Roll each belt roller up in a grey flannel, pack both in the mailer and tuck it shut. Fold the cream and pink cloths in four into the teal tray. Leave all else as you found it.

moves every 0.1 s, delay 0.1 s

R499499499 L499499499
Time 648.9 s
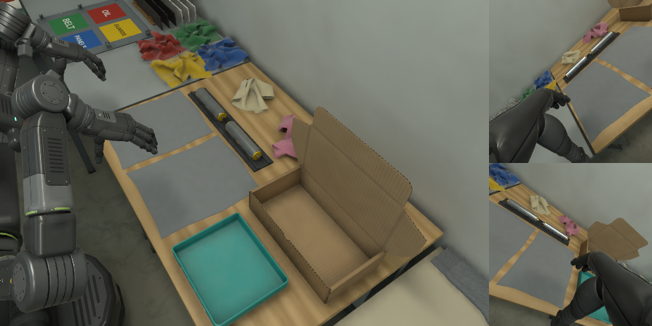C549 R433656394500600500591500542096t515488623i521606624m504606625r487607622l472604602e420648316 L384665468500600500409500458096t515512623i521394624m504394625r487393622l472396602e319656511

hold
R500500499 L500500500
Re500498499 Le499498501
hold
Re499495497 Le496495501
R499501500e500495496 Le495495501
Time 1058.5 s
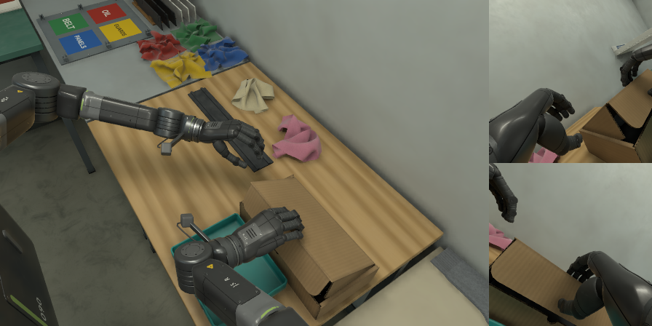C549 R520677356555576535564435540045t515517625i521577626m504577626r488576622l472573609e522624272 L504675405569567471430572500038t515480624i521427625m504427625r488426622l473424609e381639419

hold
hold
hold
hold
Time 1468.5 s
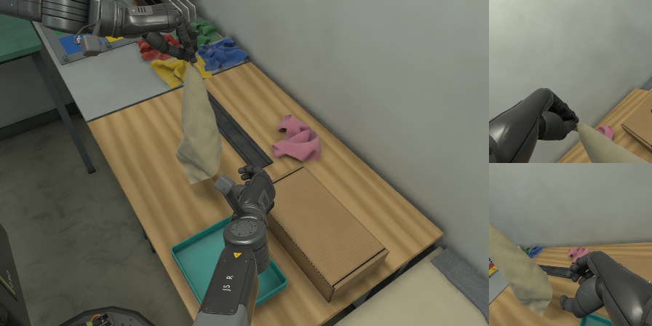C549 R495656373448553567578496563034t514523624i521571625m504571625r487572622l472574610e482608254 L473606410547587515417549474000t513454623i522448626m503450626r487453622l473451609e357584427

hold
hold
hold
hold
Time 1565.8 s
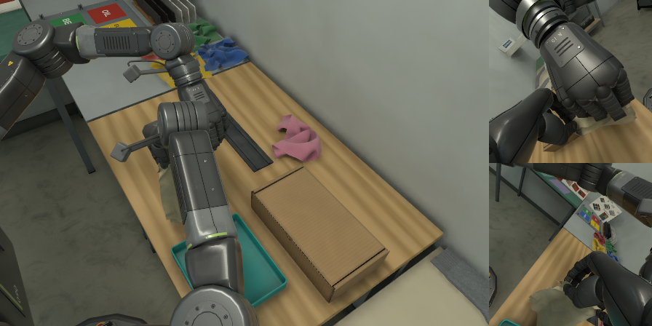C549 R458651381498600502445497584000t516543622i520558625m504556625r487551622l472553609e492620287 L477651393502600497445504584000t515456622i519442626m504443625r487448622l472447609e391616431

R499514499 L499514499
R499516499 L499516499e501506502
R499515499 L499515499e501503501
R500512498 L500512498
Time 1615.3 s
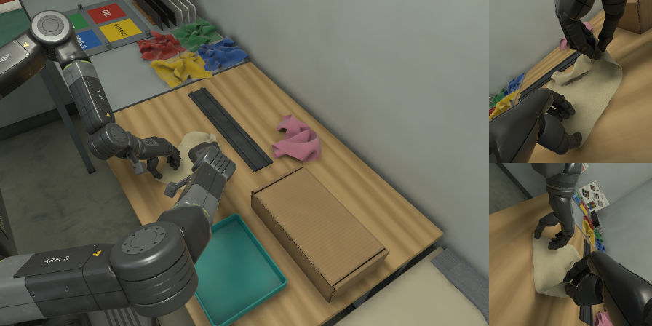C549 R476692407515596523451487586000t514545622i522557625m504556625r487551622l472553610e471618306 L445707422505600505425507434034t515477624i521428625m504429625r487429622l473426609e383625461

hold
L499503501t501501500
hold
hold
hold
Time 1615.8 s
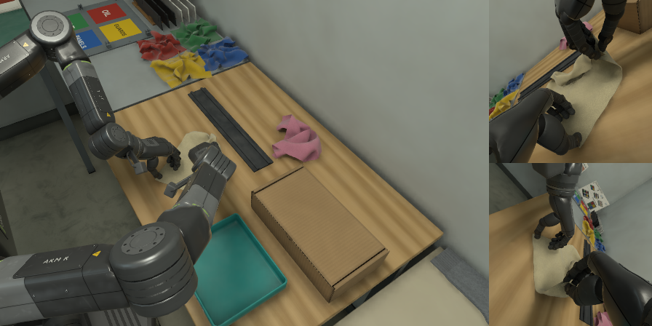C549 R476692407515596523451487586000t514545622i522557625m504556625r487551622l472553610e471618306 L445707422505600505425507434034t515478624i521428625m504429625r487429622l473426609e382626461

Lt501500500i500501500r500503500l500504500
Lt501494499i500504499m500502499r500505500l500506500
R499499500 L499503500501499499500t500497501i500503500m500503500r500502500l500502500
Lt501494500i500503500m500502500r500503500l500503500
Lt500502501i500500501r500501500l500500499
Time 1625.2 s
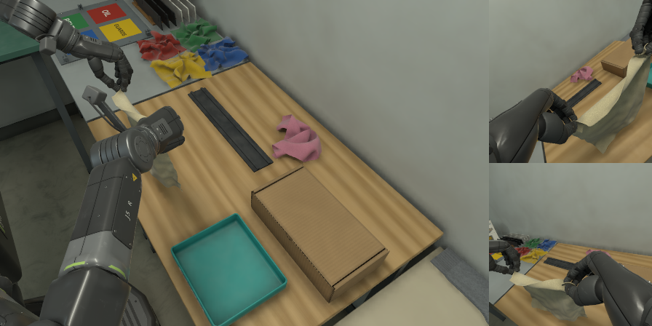C549 R452636392458570557576492565000t513546622i521557626m504556625r487551622l472553610e455604270 L424644435514598490408510463000t515457623i520444626m504444625r487450622l473448609e327606474

hold
hold
hold
hold
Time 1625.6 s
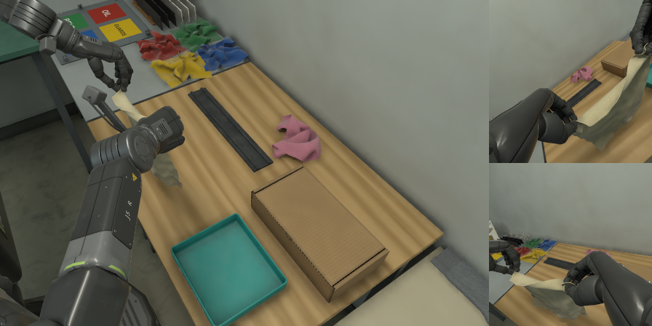C549 R452636392458570557576492565000t513546622i521557626m504556625r487551622l472553610e455604270 L424644435514598490408510463000t515457623i520444626m504444625r487450622l473448609e327606474

hold
hold
hold
hold
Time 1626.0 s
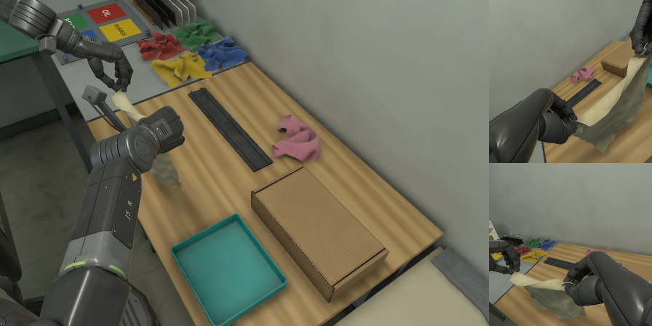C549 R452636392458570557576492565000t513546622i521557626m504556625r487551622l472553610e455604270 L424644435514598490408510463000t515457623i520444626m504444625r487450622l473448609e327606474

hold
R494501495497497501500 L494500495499501503500
R488502490494494503500 L488501490498502507500
R481503486492492504500 L482501485496503511500
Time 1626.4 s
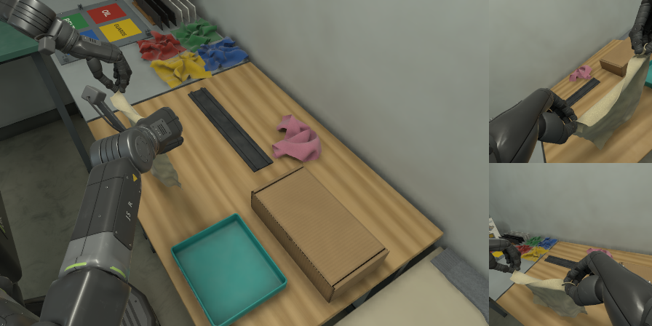C549 R449637390454572553573496568000t513546622i521557626m504556625r487551622l472553610e455605269 L421644433510599489407505464000t515457623i520444626m504444625r487450622l473448609e327605473

R478505483491490505500 L478502483495503513500e501492496
R476506482491489506500 L477503482495503513500
R475507482491490506500 L477504482496503513500
R474508482492491506500 L477506483496502512500
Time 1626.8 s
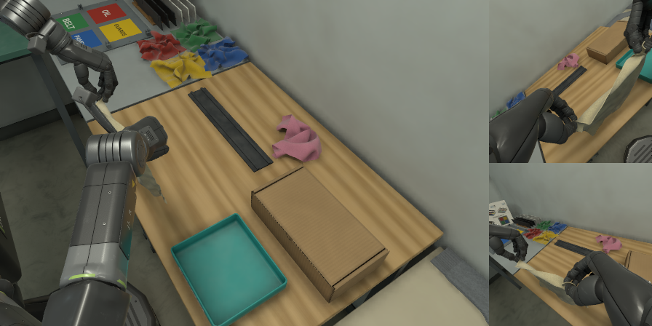C549 R439640382442573536563511577000t513546622i521557626m504556625r487551622l472553610e456608267 L411646425491598482406486468000t515456623i520444626m504444625r487450622l473448609e328603472

R474509483493492506500 L477507484496502511500
R473511483494492506500e499505495 L476510485496502510500
R473513484494493505500e499504495 L477512486496501510500
R478514487495494505500i500488496e500504497 L482514489497501509500
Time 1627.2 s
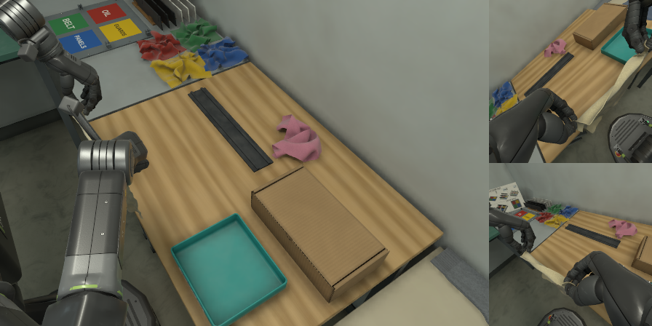C549 R428644375433571523553523582000t513546622i521557626m504556625r487551622l472553610e456610265 L401650419476594477409470471000t515456623i520444626m504444625r487450622l473448609e328603472

R485516491496494504500 L488516492497501508500
R492520496497495504500 L495521496498501507500
R498525499497496503500 L499525499498501506500e508505503
R501530501497497502500 L501530501498501505500e508506503
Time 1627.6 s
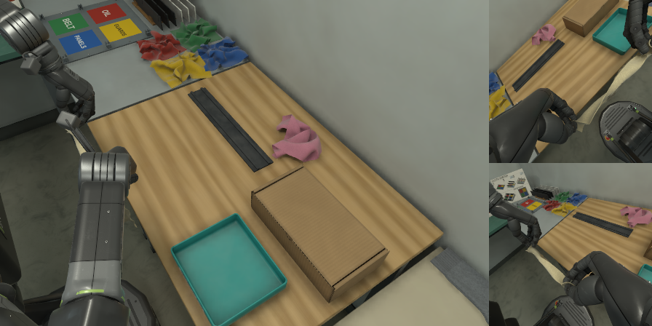C549 R423653372428568515545530584000t514545622i522556626m504556625r487551622l472553610e458613266 L398658416466591474412460474000t515456623i520444626m504444625r487450622l473448609e331605473

R501532501498498501500 L501532501498501504500
R499531500499499501500 L500531500499501503500
R500528500 L500528500
R504524502 L503524502
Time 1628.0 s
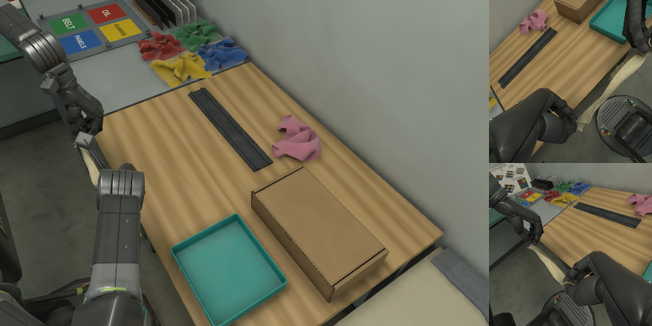C549 R424666372427567512543532585000t514545622i522556626m504556625r487551622l472553610e461617268 L398671417462588473414455476000t515456623i520444626m504444625r487450622l473448609e335609475

R509520505501501499500e504503506 L506520505500499499500
R516517510503503497500 L512517508501499497500
R522515514504505496500 L516515511502499496500
R524514515504506496500 L518513513502499495500e506504501
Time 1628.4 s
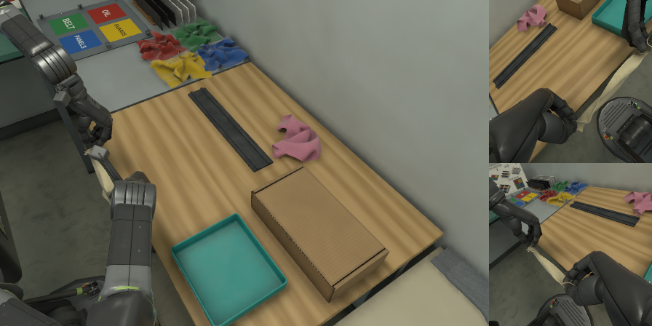C549 R430674376429569517547528584000t514545622i522556626m504556625r487551622l472553610e463619271 L403679420465590474413458474000t515456623i520444626m504444625r487450622l473448609e337613476

R525513515504506495500 L519512513502499494500
R524512515504506495500 L519511513502499493500
R524512515504506496500 L519510513503499493500
R525511515505506495500e506511507 L519508514504499491500
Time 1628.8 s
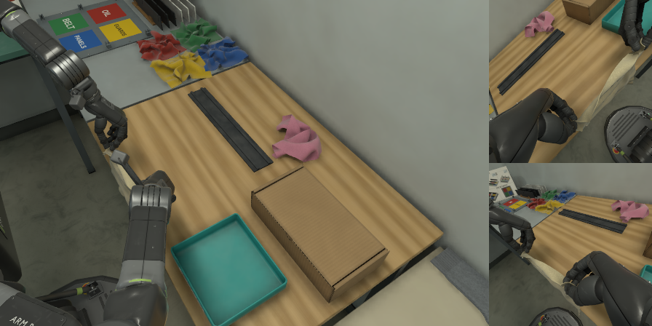C549 R441680383435572526555520581000t514545622i522556626m504556625r487551622l472553610e465620275 L411684425473593476410467472000t515456623i520444626m504444625r487450622l473448609e339615477

R525510515505506495500e506511507 L520507514504499490500
R524509515504505495500e505503512 L521506513503498490500
R524508515504505496500 L520505513503498491500
R524505515504505496500 L520503514503498491500
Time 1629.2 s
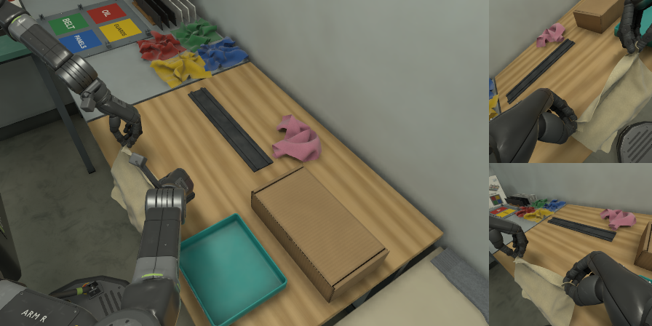C549 R452684390442574535562511578000t514545622i522556626m504556625r487551622l472553610e467623279 L421688431486597480407481469000t515456623i520444626m504445625r487450622l473448609e341618478

R522503514504505496500e504505509 L520501514503499491500e503502500
R521504514504505496500e505509509 L519502513503499492500
R521504513504505496500e505509509 L518501512503499492500
R522503513503505497500 L519501512503499493500
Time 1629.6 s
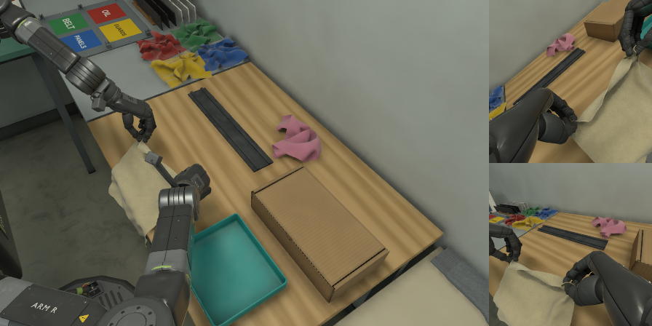C549 R461687397449574543567504574000t514545622i522556626m504556625r487551622l472553610e469626283 L430689437498599484406493467000t515456623i520444626m504445625r487450622l473448609e342619478

R522502513503504497500 L519500513503499493500
R521502513503504497500 L519501513502499493500
R521502513503504497500 L519501513502499494500
R523501514503504497500 L521501514503499495500
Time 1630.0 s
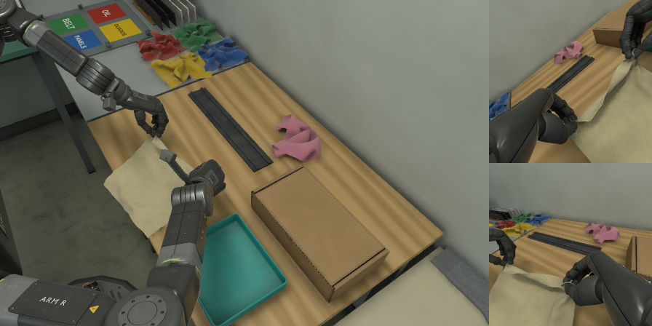C549 R471688403454574549571498570000t514545622i522556626m504556625r487551622l472553610e471628288 L438690443507599488406502466000t515456623i520444626m504445625r487450622l473448609e345622478

R524502515502503497500 L522501515503499495500e512502498
R526502516502503498500e504508516 L524501516503500495500
R527502516502503498500e504512515 L525501517504500496500
R527502515502502498500e504513516 L525502517504499496500
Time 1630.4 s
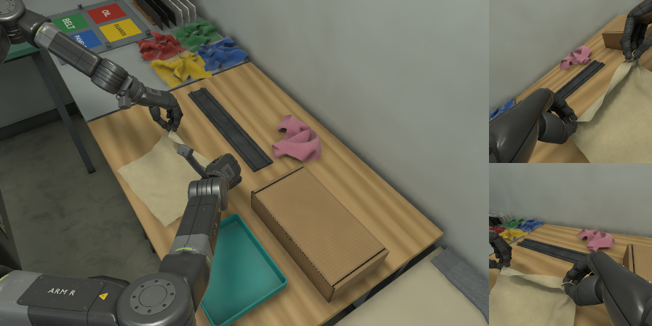C549 R482689410459574553574494567000t514545622i522556626m504556625r487551622l472553610e472631294 L449691450513599492407510466000t515456623i520444626m504445625r487450622l473448609e350623477

R526501515502502498500 L524501516504499496500
R524501514502502498500 L522500515504499497500
R521500513502502498500 L519500513504499497500
R516501510501502499500 L515500510
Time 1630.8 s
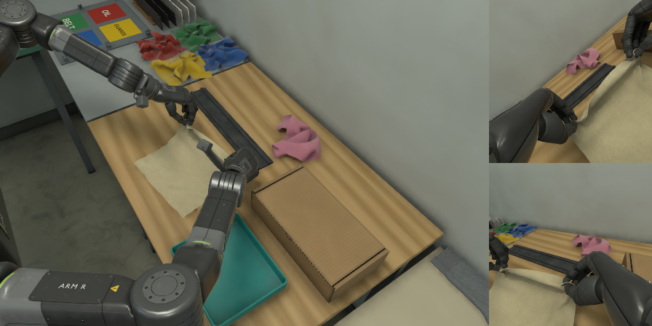C549 R492690416461574555575491565000t514545622i522556626m504556625r487551622l472553610e473637300 L459692457517598498408515465000t515456623i520444626m504445625r487450622l473448609e356625476

R512500507501502499500 L511500507502500498500
R506499503 L505499504
hold
hold
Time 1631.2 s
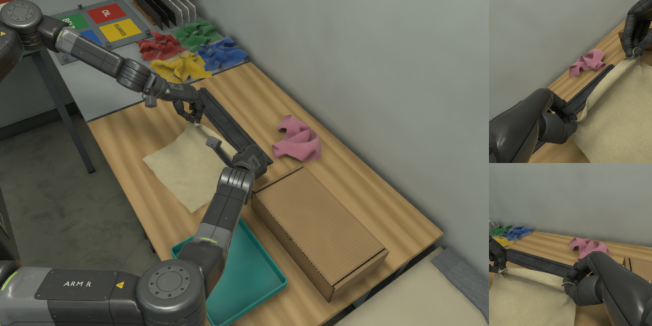C549 R496690418463574556576490564000t514545622i522556626m504556625r487551622l472553610e474639302 L462692459519598499408517465000t515456623i520444626m504445625r487450622l473448609e358626475

hold
hold
R496495497499499501500 L496498496500499501500
R493490494499497501500 L491496492499498503500e501492498
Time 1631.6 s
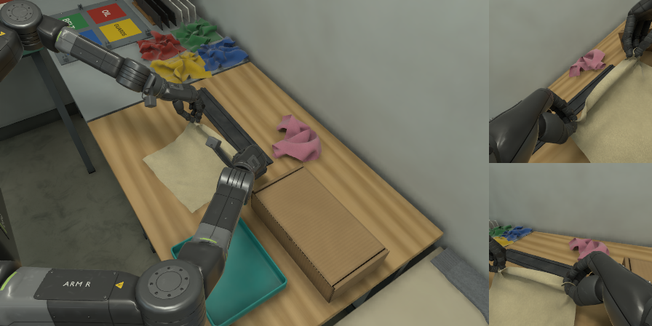C549 R495690418462574556576491564000t514545622i522556626m504556625r487551622l472553610e474639302 L462692459518598500408517465000t515456623i520444626m504445625r487450622l473448609e358626475

R489485491499496501500 L487493488498498504500
R486484489498496502500 L485493485498498505500
R485487487498496502500 L484495485498498505500
R485490487498496501500 L484496485498498505500
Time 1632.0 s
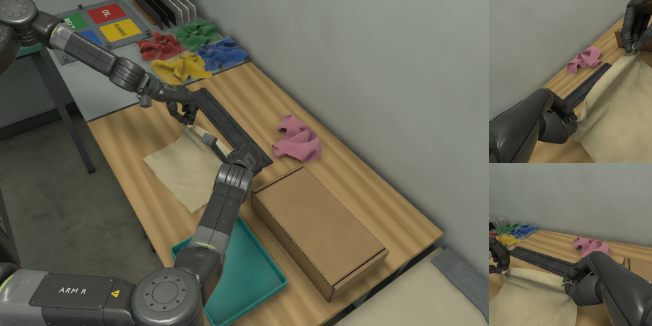C549 R490685414457574552573494568000t514545622i522556626m504556625r487551622l472553610e473637297 L456690453512599497408510462000t515456623i520444626m504445625r487450622l473448609e357622475

R484495486 L484497486498498505500
R482498486e497489486 L485498486499498504500
R481500484500499499500e497490486 L485499487499498503500
R480500484500499498500e496490485 L485500487499498503500e498494499
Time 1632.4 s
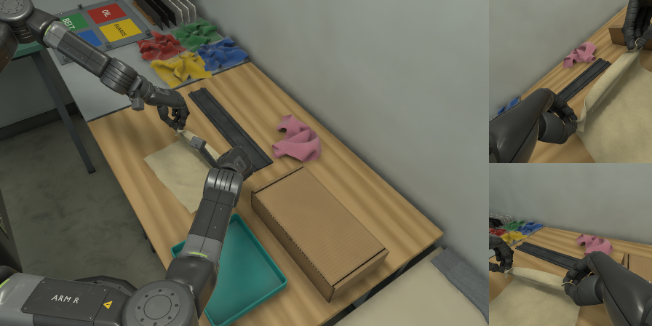C549 R483684408457575550571494570000t514545622i522556626m504556625r487551622l472553610e472633291 L450689447507600496409504459000t515456623i520444626m504445625r487450622l473448609e356620475

R480501484500499498500e496492485 L485500488499499503500
R481500485500499497500e496493487 L486500488499499503500
R482506485500500497500e496496486 L486504489498499503500
R483509486 L488505489498499503500
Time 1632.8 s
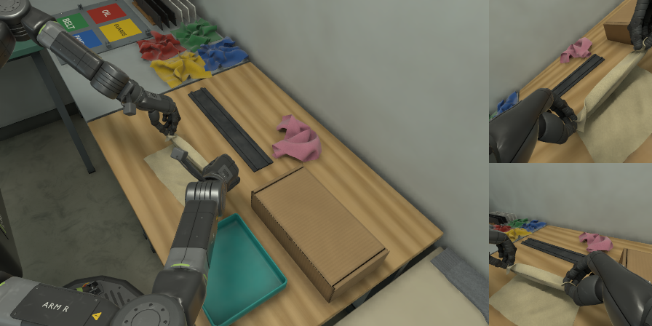C549 R476685401460577550570491570000t514545622i522556626m504556625r487551622l472553610e470631284 L444690442503600494410500457000t515456623i520444626m504445625r487450622l473448609e355619475

R484511487500500498500 L488508490499499503500
R485513487500500497500 L489511490499500503500
R487512490500501497500 L491509492499500502500
R490509493 L493506494
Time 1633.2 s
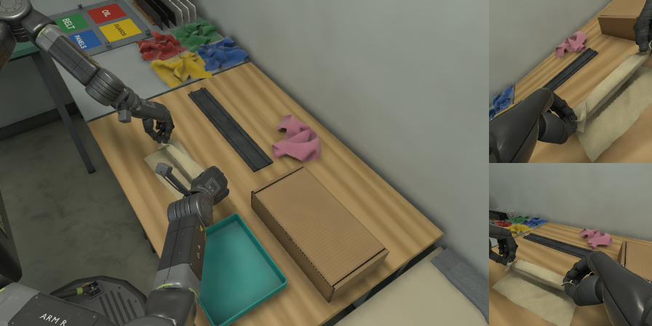C549 R470691396463578551571489570000t514545622i522556626m504556625r487551622l472553610e469636279 L439694438499600492410495456000t515456623i520444626m504445625r487450622l473448609e355620475

R494504496500500499500 L495503497
hold
hold
hold
R497502500501502498500 L499500499
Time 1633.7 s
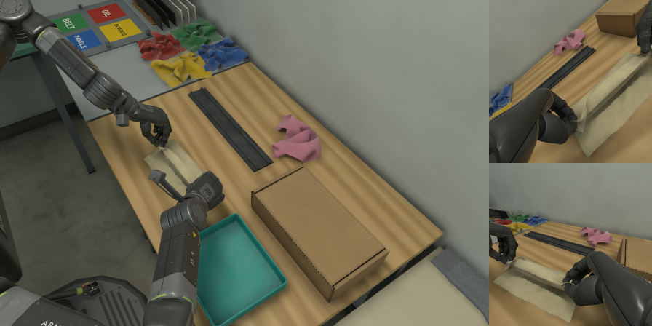C549 R469692395463578551571488570000t514545622i522556626m504556625r487551622l472553610e469638277 L438695438499600492410495456000t515456623i520444626m504445625r487450622l473448609e355621475

R495504500502505496500 L499502497501500499500
R494506499503508494500 L499504496501500497500
R493506500504509493500 L499505495501499496500
R493507500505510492500 L498505495501499497500
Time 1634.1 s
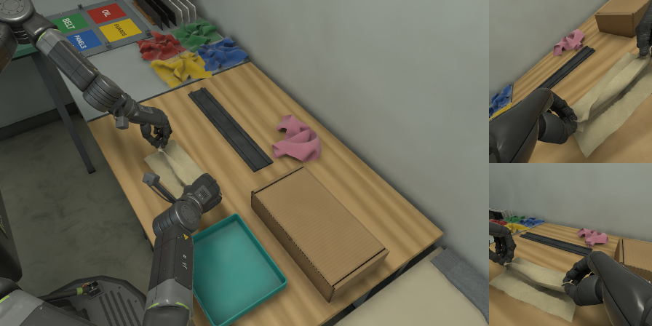C549 R468694395473579555575481564000t514545622i522556626m504556625r487551622l472553610e467649275 L438697437501600493410498456000t515456623i520444626m504445625r487450622l473448609e356622475

R493507501505510492500 L498504495502500497500
R494506501504508493500 L499504496502500497500
R495504501503506495500 L499503497
R497501500 L499501498500500499500
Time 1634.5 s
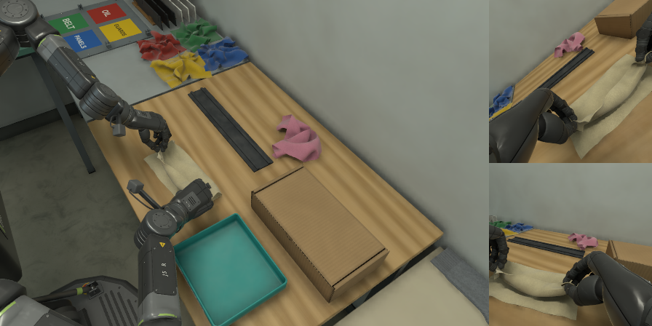C549 R466697396488577563580470552000t514545622i522556626m504556625r487551622l472553610e466658276 L438699435505600495410503456000t515456623i520444626m504445625r487450622l473448609e357624475

hold
hold
hold
hold
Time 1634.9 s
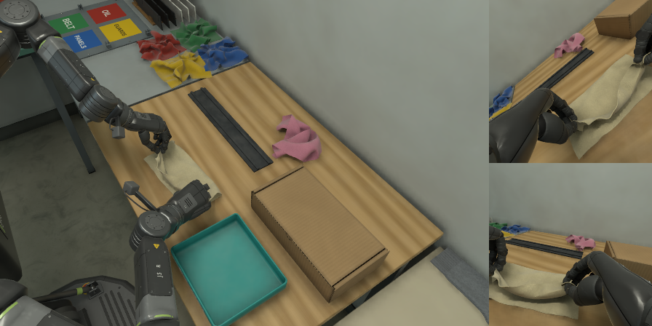C549 R466697396490577563580469551000t514545622i522556626m504556625r487551622l472553610e466659276 L438699435506600495410503456000t515456623i520444626m504445625r487450622l473448609e357624475

hold
hold
hold
hold
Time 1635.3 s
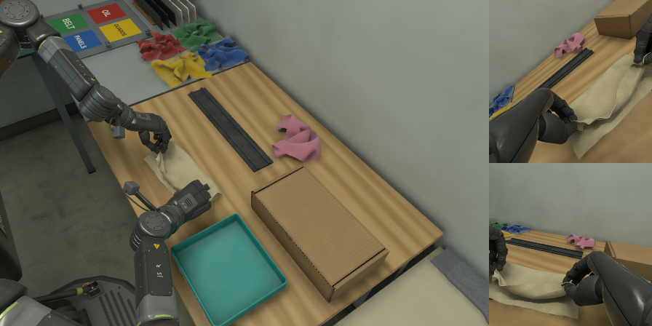C549 R466698396490577563580469551000t514545622i522556626m504556625r487551622l472553610e466659276 L438699435506600495410503456000t515456623i520444626m504445625r487450622l473448609e357624475

R499499500
hold
R501497501500498501500 L500497502
R505492504500495504500 L502493503
R509488506500492508500e505478502 L505489505500500501500
R512484508500490510500e507470504 L506487507
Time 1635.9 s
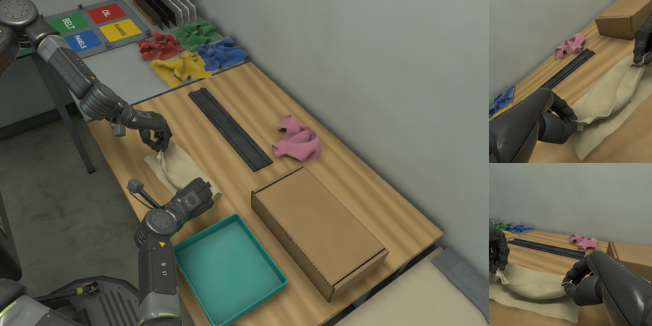C549 R467695397481576562579474556000t514545622i522556626m504556625r487551622l472553610e467655276 L440697436505600495410502456000t515456623i520444626m504445625r487450622l473448609e357623475

R513483509501488511500e508463508 L507487508499500501500
R511484510501488511500 L506488508e498490498
R509486511501489510500 L506488507e500490497
R505490512501490509500 L505491506e501495498
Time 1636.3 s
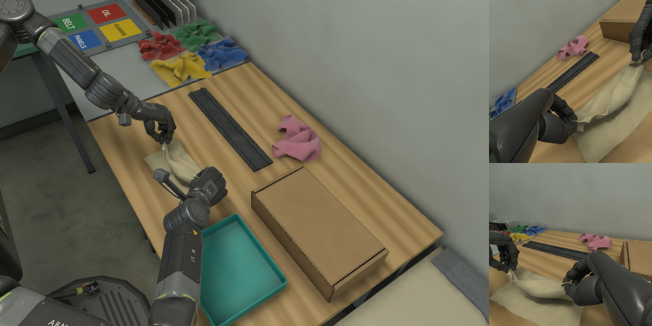C549 R471689402459570558571485569000t514545622i522556626m504556625r487551622l472553610e470636282 L443692439504600494410501455000t515456623i520444626m504445625r487450622l473448609e356619475

R510492507500494506500 L504495505500501501500
R515491503500497503500e496452533 L503496505
R512494502500496504500e497476522 L503497504500500500500
R510498506499492506500e499488525 L506497505
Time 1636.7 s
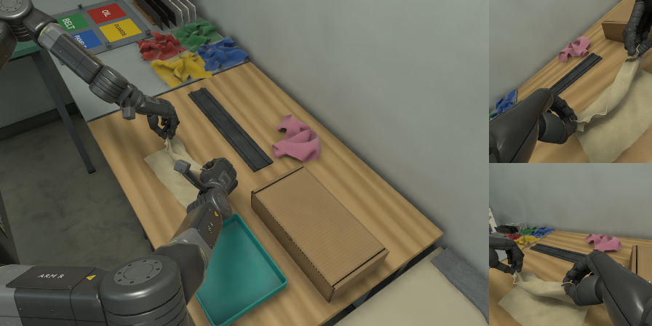C549 R476686404450566555566489574000t514545622i522556626m504556625r487551622l472553610e469617295 L445691442503600494410500456000t515456623i520444626m504445625r487450622l473448609e356619474

R513500510498489508500e500492536 L509498508
R517499514498487509500e501500540 L512499512
R518499516499487510500e503512541 L512500513
R517500515499487509500e504521539 L512501512
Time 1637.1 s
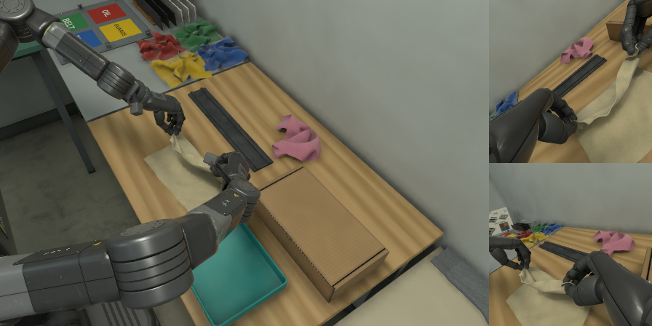C549 R482686409433560543553498585000t514546622i522556626m504556625r487551622l472553610e470617311 L449691446503600494410500456000t515456623i520444626m504445625r487450622l473448609e358620474

R516499514499488508500e503528536 L512499511
R513499512499490506500e502530530 L510500509
R510499509499493505500 L507500507
R506498505500496503500 L504498504
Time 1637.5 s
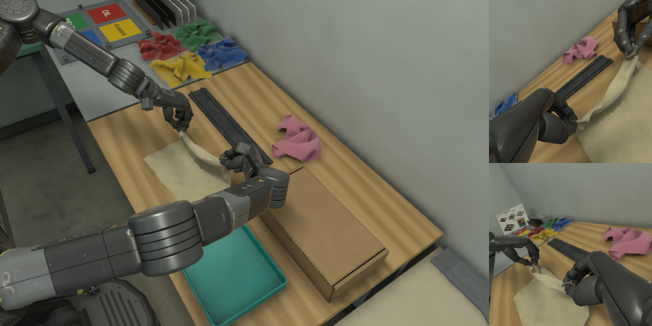C549 R488686414422554531540505592000t514546622i522556626m504556625r487551622l472553610e471627324 L454691450503600494410500456000t515456623i520444626m504445625r487450622l473448609e360620473

hold
hold
hold
hold
